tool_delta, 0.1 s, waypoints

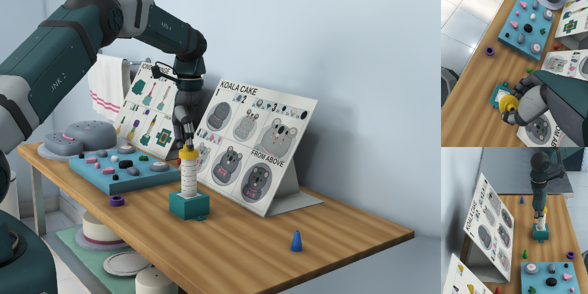R -75 327 1175, 17 80 -58, -23 60 76, 38, tips 15 19 124, 21 72 125, 4 72 125. Base. Camera 1285, 0 27 96, 100 -1 0

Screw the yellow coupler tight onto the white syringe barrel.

R494500502500548564486t502510498i500494499m500497500 B500500500
